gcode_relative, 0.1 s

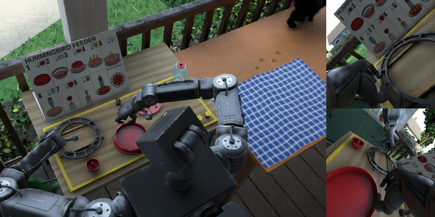R 510 -79 73, -1 -1 -100, 43 90 -1, 9, tips 14 24 91, 15 55 92, 6 37 62, -8 34 56, -18 33 50. L 570 214 42, 0 0 -100, -100 0 0, 9, tips 15 -24 91, 14 -55 91, 5 -37 62, -8 -33 56, -18 -33 50. Base. Camera -196 277 1281, 47 -36 -81, -51 -85 8

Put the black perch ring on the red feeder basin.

T1 G91 G1 X6.0 Y10.7 Z0.8 A0.2 B-0.1 C-6.1 S8.9
